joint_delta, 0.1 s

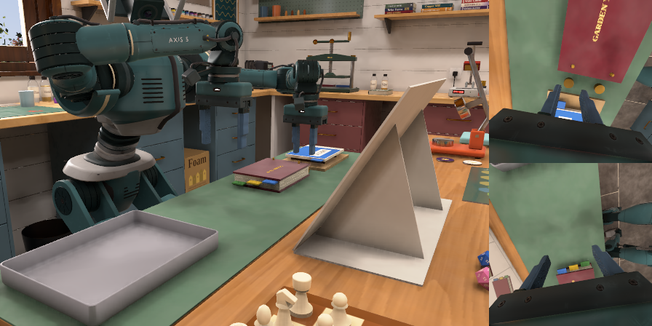R joints 104 44 -91 109 103 -95 -24, 423 -171 134, -1 0 -100, -100 2 1, 80. L joints 86 37 -81 98 87 -97 148, 474 154 64, 1 1 -100, -100 3 -1, 36. Torso joints 259. Base. Camera 890 -880 291, -49 84 -23, 86 51 1

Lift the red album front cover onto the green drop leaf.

R489419479478485537553460 L519504493513517499306540 T499 B500500500
